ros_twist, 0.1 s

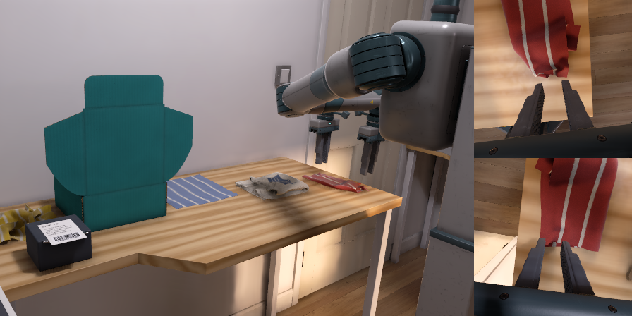R 569 -260 63, -3 0 -100, 0 100 0, 26. L 350 -240 84, 5 -1 -100, -1 -100 1, 30. Base. Camera -497 1156 547, 71 -65 -27, -66 -75 6

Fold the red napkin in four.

right_twist: {linear: {x: -0.006, y: 0.004, z: -0.064}, angular: {x: 0.01, y: -0.04, z: 0.00}}
right_gripper: {position: 0.026}
left_twist: {linear: {x: 0.000, y: 0.000, z: 0.000}, angular: {x: 0.00, y: 0.00, z: 0.00}}
left_gripper: {position: 0.030}
cmd_vel: {linear: {x: 0.000, y: 0.000}, angular: {z: 0.00}}
